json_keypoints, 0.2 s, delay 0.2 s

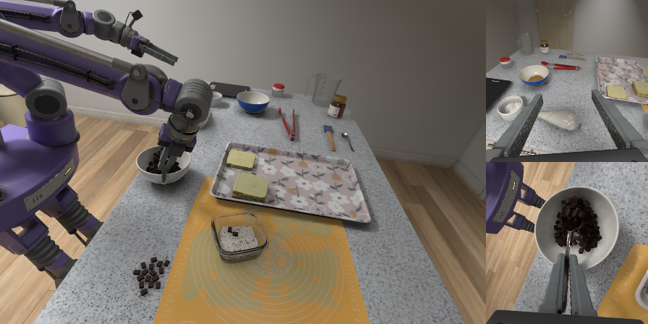R 456 -83 85, -39 20 -90, 89 32 -32, 7. L 355 322 245, 91 13 -38, 19 -97 12, 80. Camera 681 -647 523, -3 82 -57, 99 11 10
{"right": {"points": [502.8, -107.3, 192.5, 443.7, -87.3, 89.1, 468.1, -78.4, 80.5]}, "left": {"points": [245.1, 306.6, 291.1, 364.3, 273.1, 251.3, 345.6, 370.5, 238.9]}}

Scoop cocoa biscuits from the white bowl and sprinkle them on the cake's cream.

{"right": {"points": [516.4, -143.0, 190.1, 451.8, -99.1, 98.4, 469.4, -91.0, 92.1]}}
